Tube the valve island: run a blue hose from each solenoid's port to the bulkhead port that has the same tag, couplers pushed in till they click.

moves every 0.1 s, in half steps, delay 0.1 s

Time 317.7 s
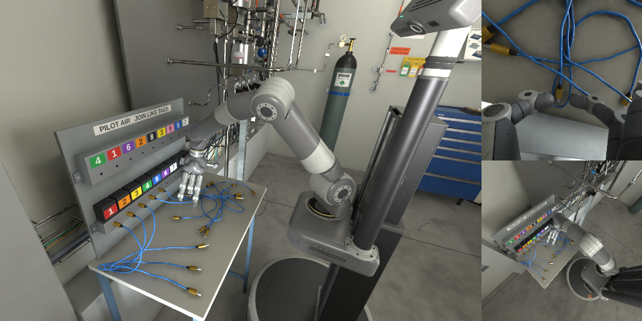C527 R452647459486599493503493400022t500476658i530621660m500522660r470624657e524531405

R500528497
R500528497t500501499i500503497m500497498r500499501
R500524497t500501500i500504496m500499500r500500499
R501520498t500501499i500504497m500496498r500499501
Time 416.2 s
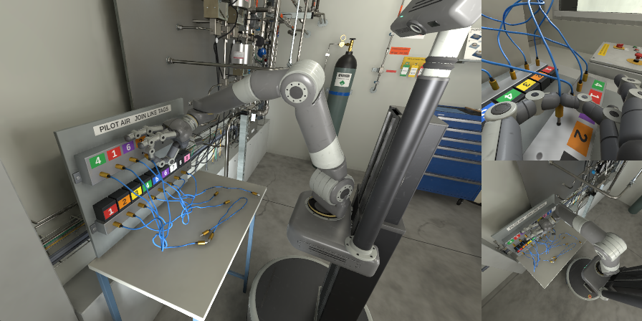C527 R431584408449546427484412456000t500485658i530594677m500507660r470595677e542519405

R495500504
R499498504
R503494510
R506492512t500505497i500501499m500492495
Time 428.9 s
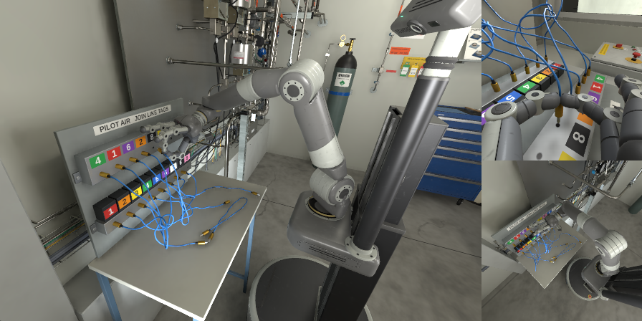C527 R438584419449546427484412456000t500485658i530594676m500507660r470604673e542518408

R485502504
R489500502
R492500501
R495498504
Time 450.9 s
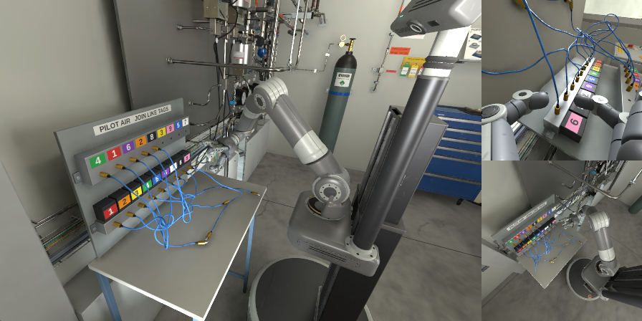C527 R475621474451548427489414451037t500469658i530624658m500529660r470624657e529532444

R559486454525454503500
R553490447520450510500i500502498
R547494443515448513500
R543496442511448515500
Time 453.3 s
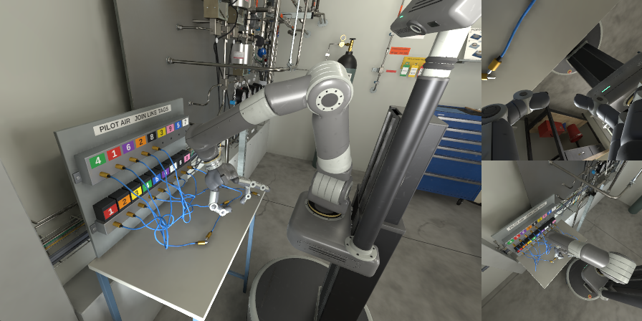C527 R503628405546589492581462544036t500469658i530622659m500529660r470624657e554518385

R486514455503452517500
R481514459501452516500
R473514463501450516500
R463516466501450516500
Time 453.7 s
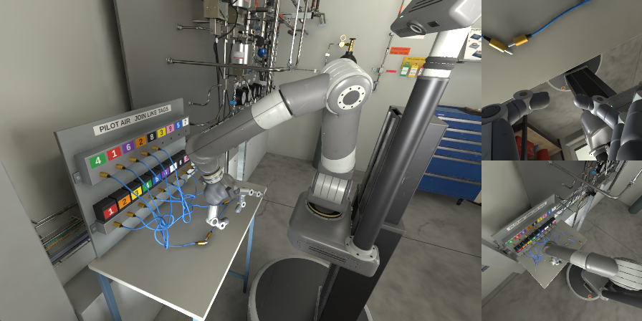C527 R500631396534593509563470572036t500469658i530622659m500529660r470624657e561516383

R448518472501450516500
R435522480499450514500
R427528488497454515500
R424536492495458514500
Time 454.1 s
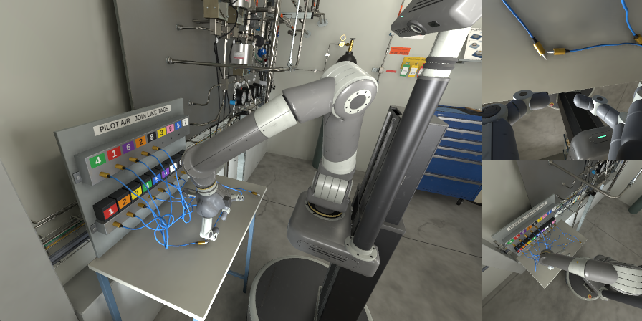C527 R488635390519596520533475591036t500469658i530622659m500529660r470624657e560518379

R431540496492466511500
R443540500491476509500
R459534505494488505500
R472526504495496504500
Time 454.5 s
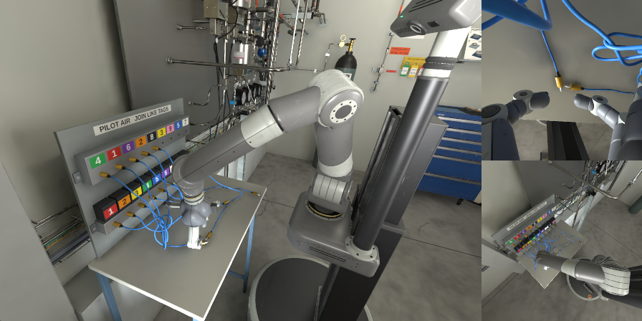C527 R473644388506598518509481598036t500469658i530622659m500529660r470624657e552523375

R485514504
R498504503
R502500501499500502500
hold
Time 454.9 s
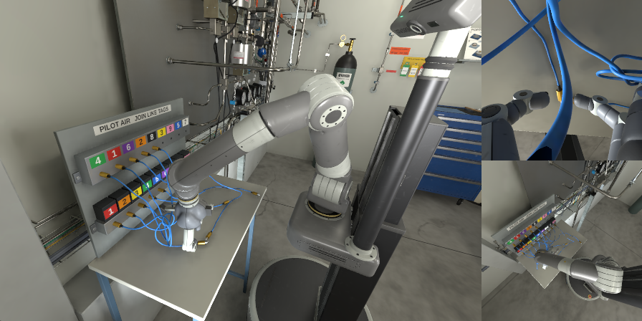C527 R469647389505599516507484598036t500469658i530622659m500529660r470624657e548525375

hold
hold
R500508500t500504500i500502498m500496500
R502518501498500499500t500505500m500495500
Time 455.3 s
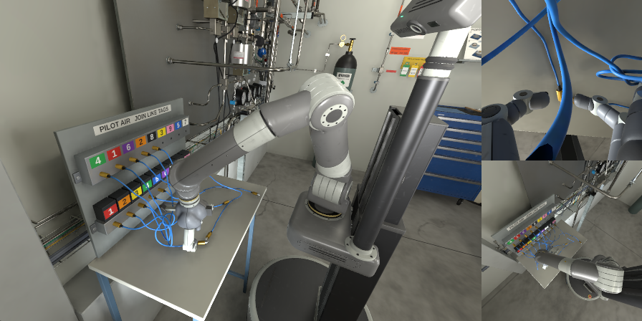C527 R469647389504599516507484598036t500469658i530622659m500529660r470624657e549525375

R502524501497500500500m500495500
R499526502497502500500t500503500m500495500
R500524500t500502500m500495500e488512489
R500524500t500502500m500495500e491510489
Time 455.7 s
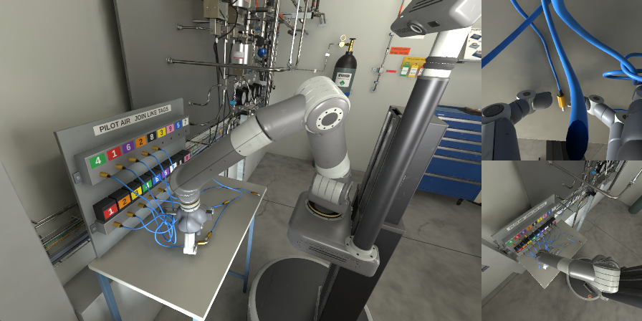C527 R469653389505599514508485599026t500474658i530621660m500523660r470624657e546526374

R500518500t500503500m500495500e492508494
R500510500t500504500m500495500e495504496
R500504500t500504500m500495500e498502499
Rt500504500m500495500e498500499
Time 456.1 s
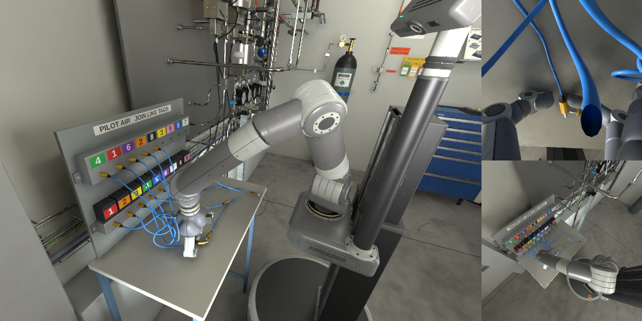C527 R469656389505599514508486599017t500477658i530621660m500517660r470624657e545528373

Rt500504500m500495500
R502502501t500504500m500495500
Rt500504500m500495500
Rt500504500m500495500
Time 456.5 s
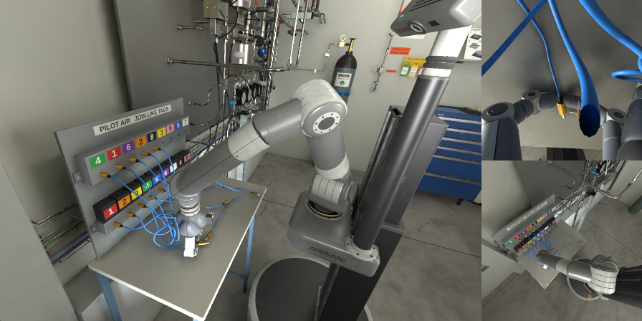C527 R469656389505599514508486599007t500481658i530621660m500512660r470624657e544528373

Rt500504500m500495500
Rt500504500m500495500
R500498500t500501499m500497498
R500492500t500503498i500501499m500494496r500496504
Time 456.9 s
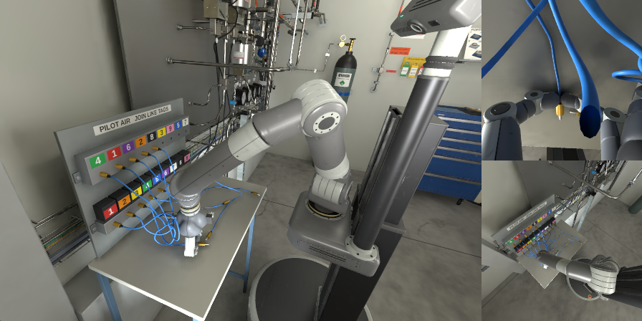C527 R469656389505599514508486599001t500484658i530621660m500508661r470624657e545528373

R500486500t500503498i500499500m500494496r500495504
R500478500i500499501m500494497r500494505
R499472502t500504499i500499501m500493497r500493506
R499472502t500504498i500499500m500493496r500493505
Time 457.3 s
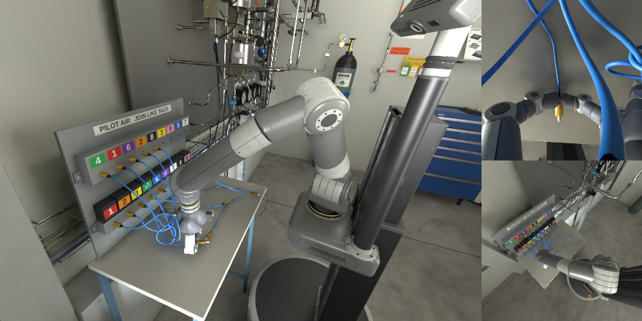C527 R469652389505599514508486599000t500485658i530618663m500507660r470619661e546527374

R500482500t500505498i500498501m500492496r500492506
hold
Rt500506497i500493505m500490495r500494504
Rt500507497i500492505m500490494r500494504
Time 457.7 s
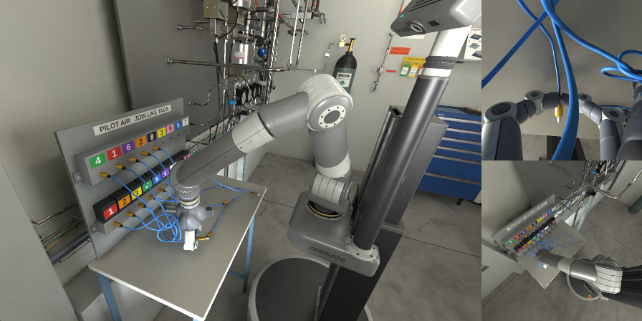C527 R469649389505599514508486599000t500485658i530616664m500507660r470611667e548525375

R503496500t500507496i500492505m500489493r500494503
R511484495498500499500t500508496i500493504m500488493r500495503
R521466491500504497500i500493504m500487492r500495503
R534444490502512494500t500509495i500493504m500486491r500495503
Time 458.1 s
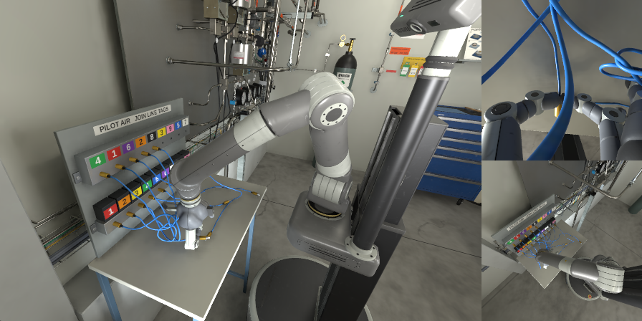C527 R471647388505599514508486599000t500485658i530607670m500507661r470605671e549524376

R543428489503520490500i500493504r500494503
R544420495503534485500t500510494i500494503m500485490
R539418501504546481500i500495503r500495502
R530428507503550480500
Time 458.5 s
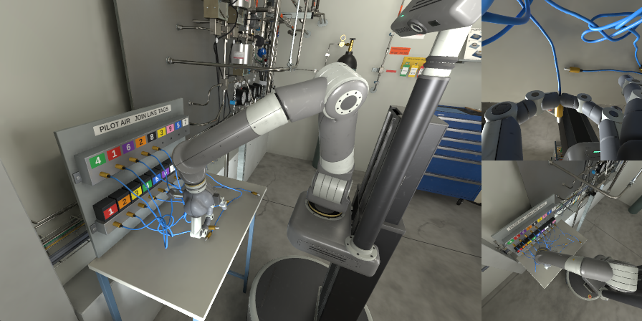C527 R480631387516598513527483595000t500486658i530599674m500507661r470599674e557519380

R521438513503550480500i500497501r500497502
R514448515501550478500
R510454517498552479500e470512503
R507460520495552479500
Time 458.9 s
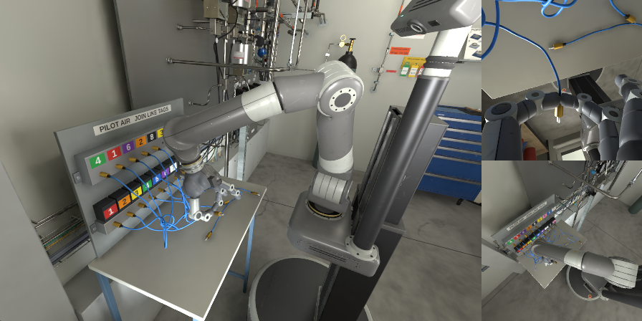C527 R485618389533594505558476578000t500486658i530595676m500507661r470596676e556518383

R506462522495552479500
R502462524495552479500
R501464526494552481500
R500466527496552482500
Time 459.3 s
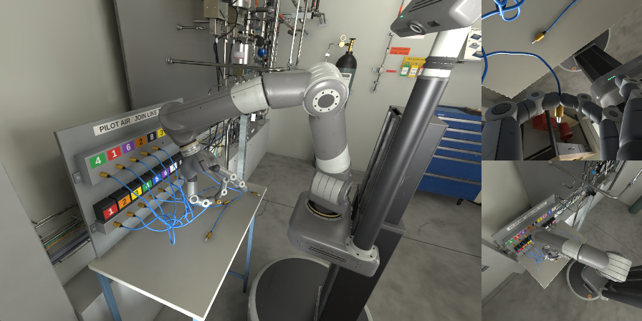C527 R486609393544589486580468551000t500486658i530595676m500507661r470595676e550519386

R499466529495550484500
R496468529493550482500
R493470530491550481500
R489472532493550482500
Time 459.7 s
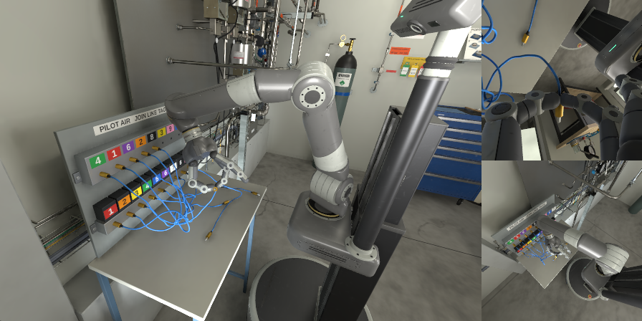C527 R486601399545582465589459519000t500486658i530595676m500507661r470595676e546519393

R488472533493550482500
R486474537491550481500
R482478539490550483500
R480480537492550484500e491500533
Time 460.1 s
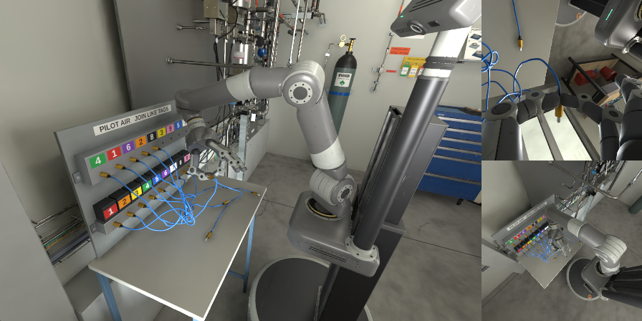C527 R482595407536572441582446484000t500486658i530595676m500507661r470595676e542519405

R480480535493550482500e493500530
R478482533493550482500e498498530
R476484532492552484500e504496528
R475484531492552484500
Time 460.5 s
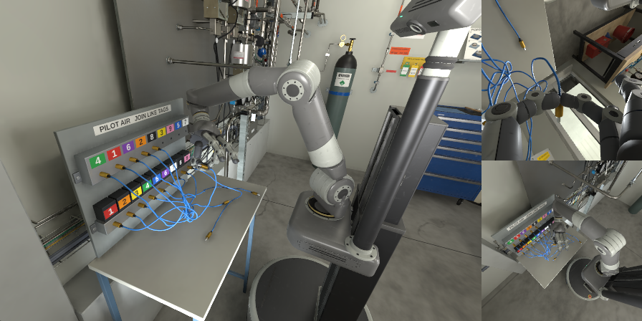C527 R477591413522566428566436461000t500486658i530595676m500507661r470595676e541518409

R472486529492550484500
R470488528492550484500
R468490526492550484500
R468490524491550486500
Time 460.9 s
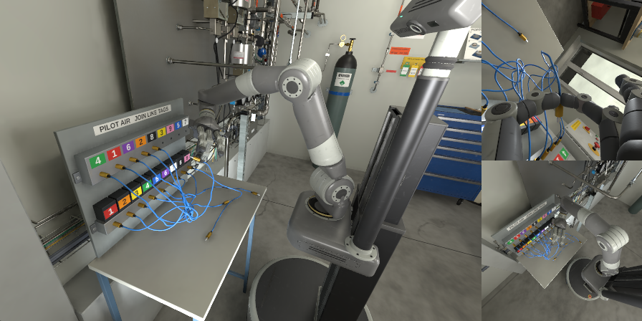C527 R471588419500560420538426445000t500486658i530595676m500507661r470595676e543517414

R463492523491550486500
R462494522488550486500e510494497
R456494523487550488500e509496494
R452494522485548489500e508496496
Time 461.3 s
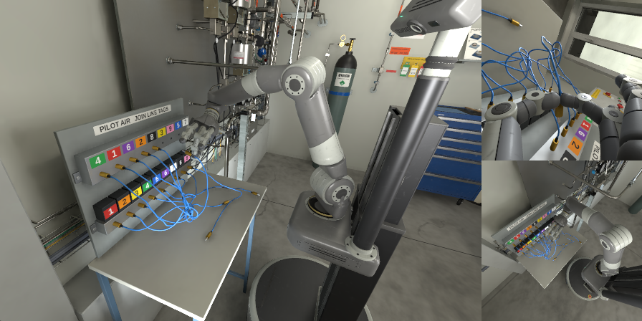C527 R462586424475554419507418443000t500486658i530595676m500507661r470595676e545516415

R449494522485544494500e505498496
R446494523488536496500e495502496
R446496520491528499500e487506498
R455498514494518501500e484508498
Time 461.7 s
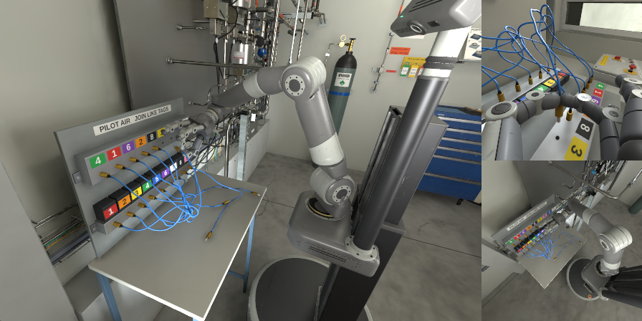C527 R450585430454548425486413453000t500486658i530595676m500507661r470595676e545516415

R466498510497508500500
R482498504
hold
hold
